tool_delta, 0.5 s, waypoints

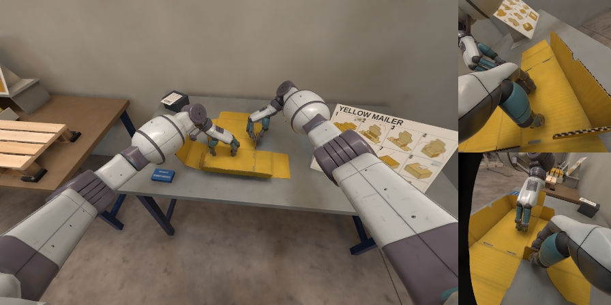R 137 638 652, -5 94 -32, -99 -1 12, 0, tips 22 48 153, 30 67 154, 6 67 155. L -28 675 582, 0 100 0, -100 0 -4, 70, tips 21 -14 153, 30 -105 154, 5 -103 154. Base. Head 3 49. Camera 1497, 0 76 66, 100 0 0

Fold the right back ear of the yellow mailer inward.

R517500500500480500500t502518493i500490496m500492496 L501503519496500500504t500503500i499500500m500497501 B500500500
